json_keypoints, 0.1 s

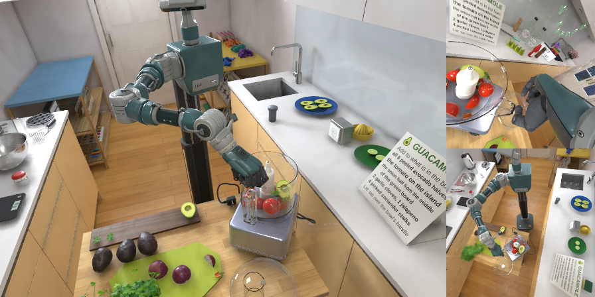R 699 -161 307, 1 0 -100, 86 51 1, 13, tips 17 27 107, 17 66 108, 6 44 74, -10 40 66, -22 39 59. Base. Camera 1235 -526 886, -73 39 -56, 51 86 -7
{"arm": {"points": [697.9, -161.7, 427.0, 685.4, -169.8, 306.8, 713.4, -153.1, 307.2], "thumb": [17.4, 27.5, 106.6], "index": [17.3, 66.4, 107.8], "middle": [6.4, 43.7, 73.8], "ring": [-9.5, 40.2, 65.8], "little": [-21.5, 39.1, 59.5]}, "base": [0.0, 0.0, 0.000]}

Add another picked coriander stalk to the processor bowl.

{"arm": {"points": [692.9, -228.0, 425.1, 679.4, -236.4, 305.1, 707.8, -220.8, 305.2], "thumb": [17.3, 27.3, 106.6], "index": [17.3, 66.3, 107.7], "middle": [6.4, 43.8, 74.0], "ring": [-9.6, 40.0, 66.2], "little": [-21.3, 39.1, 59.5]}}
